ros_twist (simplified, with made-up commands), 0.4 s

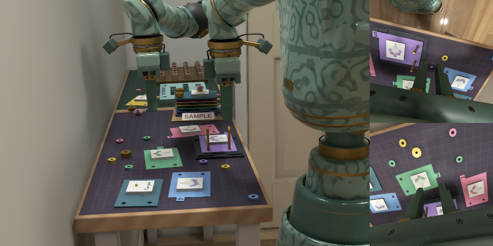R 492 60 113, -2 0 -100, -13 -99 1, 29. L 348 163 108, 0 0 -100, 14 99 0, 16. Base. Camera 589 1147 406, -15 -94 -30, -98 17 -5

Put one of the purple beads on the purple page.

right_twist: {linear: {x: 0.000, y: 0.000, z: 0.000}, angular: {x: 0.00, y: 0.00, z: 0.00}}
right_gripper: {position: 0.029}
left_twist: {linear: {x: -0.022, y: -0.073, z: 0.000}, angular: {x: 0.00, y: 0.00, z: 0.00}}
left_gripper: {position: 0.012}
cmd_vel: {linear: {x: 0.000, y: 0.000}, angular: {z: 0.000}}
